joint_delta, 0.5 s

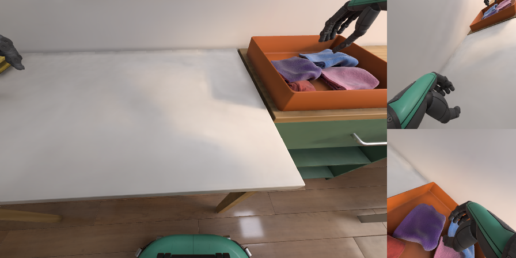R joints 125 69 -88 80 93 -59 -2, 687 -403 914, 16 4 -99, 96 22 16, 38, tips 15 20 124, 21 73 126, 4 74 125, -12 74 122, -28 76 109. L joints 14 79 38 106 103 -79 -18, 516 403 927, 12 -9 -99, -84 52 -15, 40, tips 15 -20 124, 21 -74 125, 4 -74 125, -13 -75 122, -28 -77 109. Torso joints 81. Base. Head 0 32. Camera 245 0 1087, 59 0 -80, 0 -100 0

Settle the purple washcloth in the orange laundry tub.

R459502536442636460275499t500500500i500500500m500500500r500500500l500500500 L500500500500500500500501t500500500i500500500m500499500r500500500l500500500 B500500500
